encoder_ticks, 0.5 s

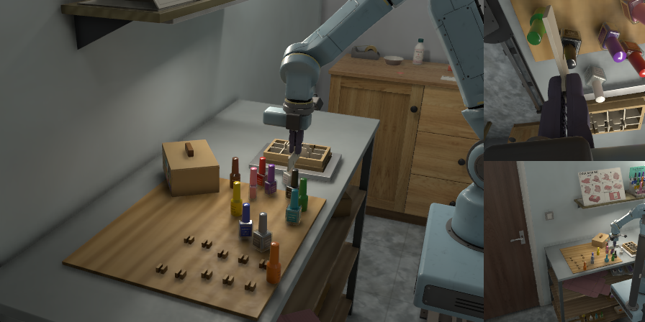R joints 26 26 35 115 -34 53 -84, 494 11 153, -1 0 -100, 100 1 -1, 2. Torso joints 535. Base. Camera 186 1133 634, 34 -85 -41, -93 -37 2
2339,2339,2441,3361,1662,2648,1093,2,535,0,0,2048

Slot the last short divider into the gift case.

2521,2389,2425,3289,1633,2680,876,0,536,0,0,2048
